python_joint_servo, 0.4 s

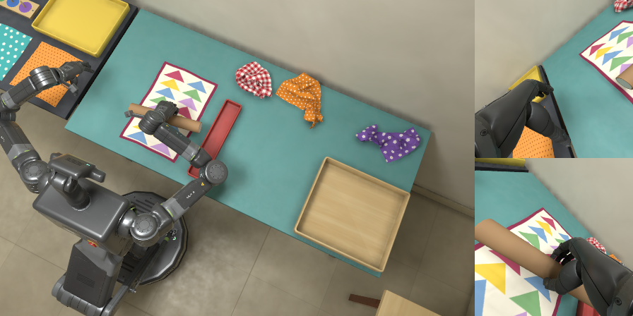R joints 84 23 -66 111 46 -98 65, 512 -24 94, 0 0 -100, 99 16 0, 42, tips 15 18 124, 21 75 126, 4 75 125, -13 74 121, -28 71 109. L joints 81 66 -40 119 72 -97 42, 474 316 195, 0 0 -100, -100 0 0, 96, tips 15 12 123, 21 -106 124, 4 -106 125, -13 -107 122, -28 -104 102. Torso joints 186. Base. Camera 71 -559 1626, 25 11 -96, 43 -90 1
right.servo_j([1.459, 0.401, -1.150, 1.931, 0.808, -1.711, 1.128])
right.gripper.move(0.042)
right.move_thumb(0.015, 0.018, 0.124)
right.move_index(0.021, 0.075, 0.126)
right.move_middle(0.004, 0.075, 0.125)
right.move_ring(-0.013, 0.074, 0.121)
right.move_little(-0.028, 0.071, 0.109)
left.servo_j([1.408, 1.156, -0.696, 2.073, 1.249, -1.688, 0.737])
left.gripper.move(0.096)
left.move_thumb(0.015, 0.012, 0.123)
left.move_index(0.021, -0.106, 0.124)
left.move_middle(0.004, -0.106, 0.125)
left.move_ring(-0.013, -0.107, 0.122)
left.move_little(-0.028, -0.104, 0.102)
torso.move(0.186)
base.move(0.000, 0.000, 0.000)

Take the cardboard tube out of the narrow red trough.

right.servo_j([1.437, 0.283, -1.208, 1.873, 0.707, -1.803, 1.303])
right.gripper.move(0.027)
right.move_thumb(0.015, 0.030, 0.122)
right.move_index(0.021, 0.067, 0.124)
right.move_middle(0.004, 0.072, 0.125)
right.move_ring(-0.012, 0.073, 0.121)
left.servo_j([1.408, 1.155, -0.697, 2.074, 1.249, -1.689, 0.738])
